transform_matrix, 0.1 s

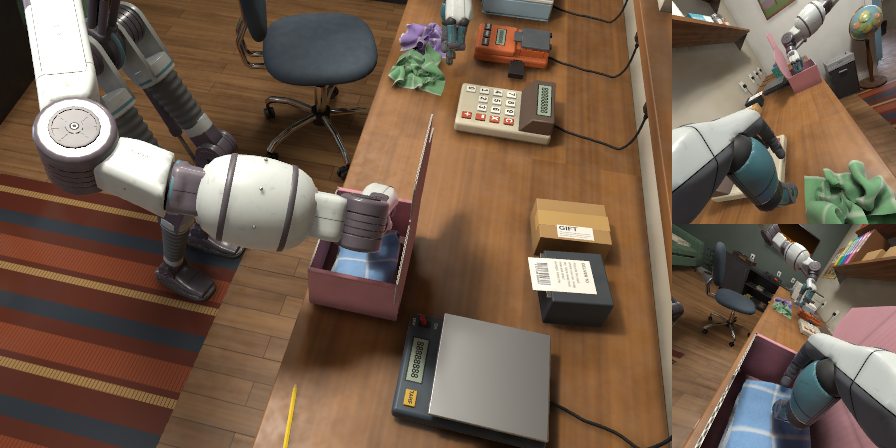R 735 -264 811, -4 17 -98, -1 98 17, 13, tips 21 35 153, 23 81 154, 9 54 93. L 689 333 861, 1 -16 -99, -46 88 -15, 27, tips 21 -25 153, 22 -91 155, 9 -54 93. Base. Camera 1004 -1024 1743, -28 60 -75, 91 42 0
right matrix: -0.999 -0.010 -0.041 0.735 -0.017 0.985 0.174 -0.264 0.039 0.174 -0.984 0.811; gripper: 0.013; thumb: 0.021 0.035 0.153; index: 0.023 0.081 0.154; middle: 0.009 0.054 0.093
left matrix: -0.889 -0.458 0.005 0.689 -0.453 0.877 -0.162 0.333 0.070 -0.147 -0.987 0.861; gripper: 0.027; thumb: 0.021 -0.025 0.153; index: 0.022 -0.091 0.155; middle: 0.009 -0.054 0.093
base: 0.000 0.000 0.000

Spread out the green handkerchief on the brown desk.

right matrix: -0.999 -0.009 -0.045 0.735 -0.017 0.983 0.182 -0.263 0.042 0.182 -0.982 0.820; gripper: 0.016; thumb: 0.021 0.033 0.153; index: 0.023 0.083 0.154
left matrix: -0.889 -0.458 0.005 0.689 -0.453 0.877 -0.162 0.333 0.070 -0.146 -0.987 0.861; gripper: 0.028
